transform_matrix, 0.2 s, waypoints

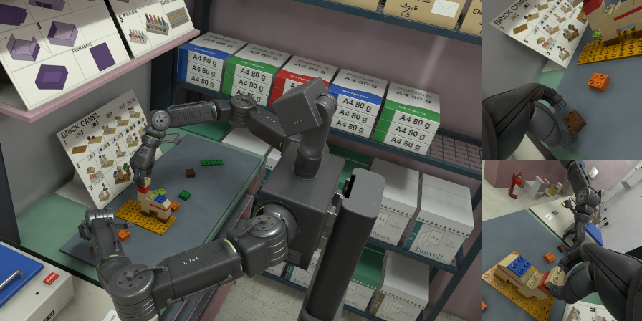R 555 -31 158, 0 0 -100, -1 100 0, 26, tips 13 21 104, 20 60 105, 5 60 105, -8 36 47, -18 35 42. L 571 195 59, 0 -1 -100, -81 59 0, 44, tips 13 -11 104, 20 -67 105, 5 -68 105, -9 -34 55, -18 -33 50. Base. Camera -49 920 1024, 24 -80 -56, -92 -38 14
right matrix: -1.000 -0.014 0.004 0.555 -0.014 1.000 0.003 -0.031 -0.004 0.003 -1.000 0.158; gripper: 0.026; thumb: 0.013 0.021 0.104; index: 0.020 0.060 0.105; middle: 0.005 0.060 0.105; ring: -0.008 0.036 0.047; little: -0.018 0.035 0.042
left matrix: -0.589 -0.808 0.001 0.571 -0.808 0.589 -0.006 0.195 0.004 -0.004 -1.000 0.059; gripper: 0.044; thumb: 0.013 -0.011 0.104; index: 0.020 -0.067 0.105; middle: 0.005 -0.068 0.105; ring: -0.009 -0.034 0.055; little: -0.018 -0.033 0.050
base: 0.000 0.000 0.000

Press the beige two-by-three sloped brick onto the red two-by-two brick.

right matrix: -1.000 -0.016 0.004 0.555 -0.016 1.000 0.003 -0.032 -0.004 0.003 -1.000 0.156; gripper: 0.011; thumb: 0.015 0.040 0.098; index: 0.019 0.050 0.103; middle: 0.005 0.051 0.102; ring: -0.009 0.035 0.047
left matrix: -0.589 -0.808 0.001 0.571 -0.808 0.589 -0.004 0.195 0.003 -0.004 -1.000 0.059; middle: 0.005 -0.067 0.105
